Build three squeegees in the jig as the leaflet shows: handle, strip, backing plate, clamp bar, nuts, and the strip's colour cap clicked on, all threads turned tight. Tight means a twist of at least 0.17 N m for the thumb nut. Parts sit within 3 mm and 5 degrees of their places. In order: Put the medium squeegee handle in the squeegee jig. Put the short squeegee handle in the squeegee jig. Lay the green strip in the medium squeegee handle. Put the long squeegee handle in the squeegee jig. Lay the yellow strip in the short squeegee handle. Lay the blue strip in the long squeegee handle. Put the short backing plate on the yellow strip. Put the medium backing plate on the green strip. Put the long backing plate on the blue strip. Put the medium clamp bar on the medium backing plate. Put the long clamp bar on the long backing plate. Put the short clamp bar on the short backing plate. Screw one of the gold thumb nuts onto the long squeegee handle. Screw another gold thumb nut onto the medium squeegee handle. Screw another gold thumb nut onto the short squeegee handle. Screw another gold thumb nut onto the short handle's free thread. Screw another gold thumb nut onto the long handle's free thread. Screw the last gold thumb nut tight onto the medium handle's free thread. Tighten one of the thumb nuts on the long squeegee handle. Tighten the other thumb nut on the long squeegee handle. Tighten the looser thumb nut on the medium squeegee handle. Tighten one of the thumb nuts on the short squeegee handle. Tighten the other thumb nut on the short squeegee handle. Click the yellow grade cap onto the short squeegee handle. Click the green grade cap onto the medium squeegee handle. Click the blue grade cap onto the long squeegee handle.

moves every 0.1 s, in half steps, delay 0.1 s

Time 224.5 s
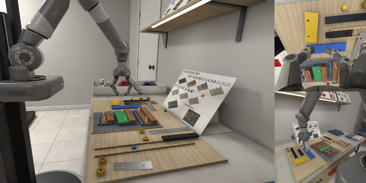C513 R474559488501600500599499512034t500469675i530625657m500527678r470622659e416420447

R472502530m500502500
R474504529501502502500
R477508529501502502500
R477510526500502500500
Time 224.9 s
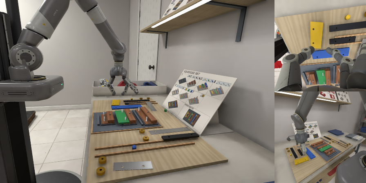C513 R468559494500600500600500509037t500469676i530625657m500529678r470622659e414420450

R479510522500502500500
R483510517
R489510513
R495512506
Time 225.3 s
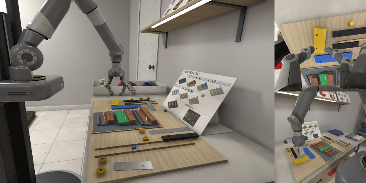C513 R464562499500600500600500508038t500469676i530625657m500530678r470622659e413421453

R498514501
R500514500
R498510501500502500500
hold
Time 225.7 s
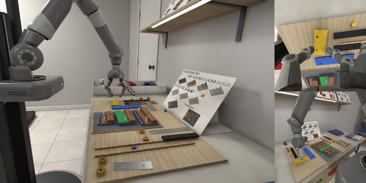C513 R464565500500600500600500508038t500469676i530625657m500530678r470622659e415422455

R500500500
hold
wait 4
R502512499
R500526497
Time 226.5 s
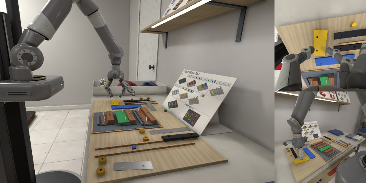C513 R464565500500600500600500508038t500469676i530625657m500530678r470622659e415422455

R500532497
R500530500
R500524500500498500500
R500520500
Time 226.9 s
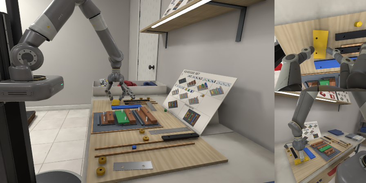C513 R464571499500600500600500508038t500469676i530625657m500530678r470622659e418425457

R500512500
hold
hold
Rt500504500m500496500r500502498
